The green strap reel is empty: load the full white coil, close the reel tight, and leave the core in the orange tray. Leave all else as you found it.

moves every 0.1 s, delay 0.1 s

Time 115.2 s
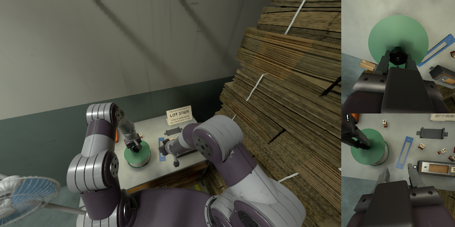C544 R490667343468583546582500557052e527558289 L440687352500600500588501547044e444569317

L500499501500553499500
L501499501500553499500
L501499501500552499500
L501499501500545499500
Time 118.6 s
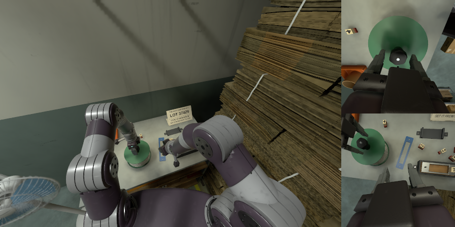C544 R490667343468583546582500557052e527558289 L439686352500600500517500401070e444569316

L495469497502498500500
L488461495504496501500
L475467491507492502500
L464478489511488503500
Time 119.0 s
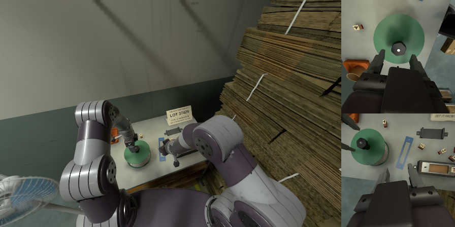C544 R490667343468583546582500557052e527558289 L437675351500600504520504402070e444561309

L458486487513486504500
L456489487513485505500
L456490487512486506500
L459490487511487506500
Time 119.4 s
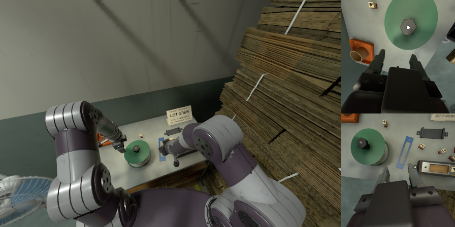C544 R490667343468583546582500557052e528558289 L420668347493598521537522410070e439554298

L466491489509489506500
L474494491507491505500
L483496493505494503500
L489497496502497502500
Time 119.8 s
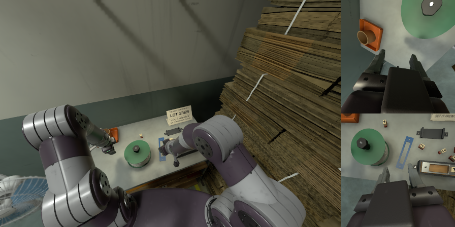C544 R490667343468583546582500557052e528558289 L406664343481593532549537421070e435552292

L495497497501499501500
L498498498
hold
hold
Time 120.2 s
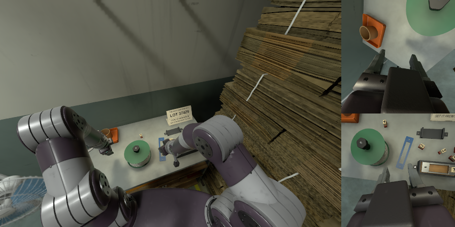C544 R490667343468583546582500557052e527558289 L403664342479592533550539423070e435552291

hold
hold
hold
hold
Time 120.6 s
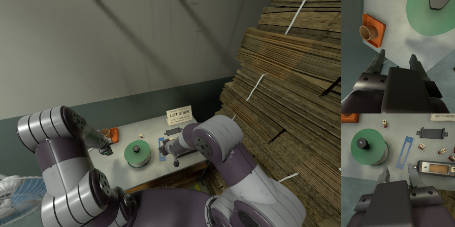C544 R490667343468583546582500557052e527558289 L403664342479592533550539423070e434552291

hold
hold
hold
hold
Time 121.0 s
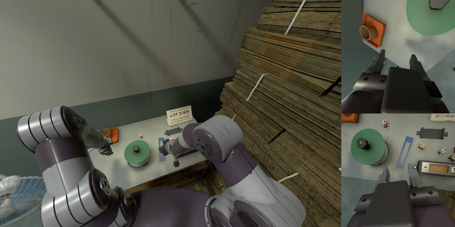C544 R490667343468583546582500557052e527558289 L403664342479592533550539423070e434552291

done
